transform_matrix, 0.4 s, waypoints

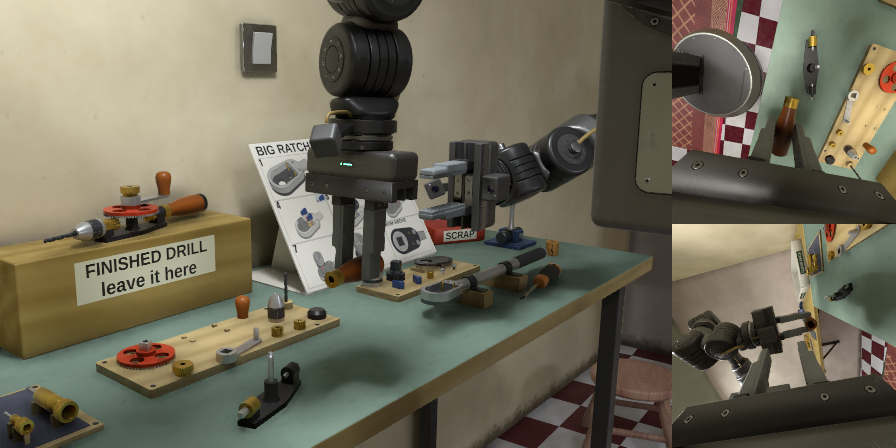R 432 -77 897, 0 100 0, 0 0 -100, 38. L 426 70 840, 0 5 -100, 100 4 0, 24. Camera -28 627 1033, 64 -74 -20, -76 -65 0
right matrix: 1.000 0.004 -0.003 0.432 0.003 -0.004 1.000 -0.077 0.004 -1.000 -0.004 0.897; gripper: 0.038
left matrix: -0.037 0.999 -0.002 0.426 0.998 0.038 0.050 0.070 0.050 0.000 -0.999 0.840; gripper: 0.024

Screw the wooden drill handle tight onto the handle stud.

right matrix: 1.000 0.004 -0.003 0.432 0.003 -0.005 1.000 -0.077 0.004 -1.000 -0.005 0.897
left matrix: -0.006 1.000 -0.007 0.430 0.997 0.007 0.078 -0.012 0.078 -0.006 -0.997 0.893; gripper: 0.015
